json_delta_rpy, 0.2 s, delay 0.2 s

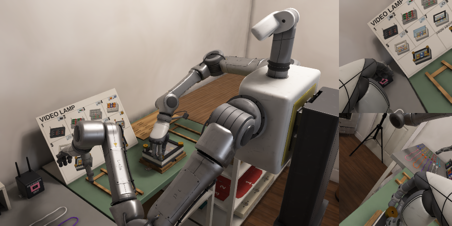R 463 91 77, -1 2 -100, -24 97 2, 16, tips 16 34 134, 26 68 136, 6 65 134, -11 47 60. L 541 440 162, 0 -1 -100, -100 0 0, 104, tips 7 24 126, 25 -126 126, 7 -126 127, -11 -127 123. Base. Camera -246 914 830, 56 -70 -45, -78 -63 1

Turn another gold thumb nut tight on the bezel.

{"right": {"position": {"x": 0.7, "y": -0.2, "z": 2.3}, "rotation": {"roll": 0.0, "pitch": 0.0, "yaw": 12.1}, "thumb": {"thumb_x": 0.0, "thumb_y": -9.1, "thumb_z": 2.0}, "index": {"index_x": 1.2, "index_y": 5.6, "index_z": 1.6}, "middle": {"middle_x": 0.0, "middle_y": 2.9, "middle_z": 2.5}}}
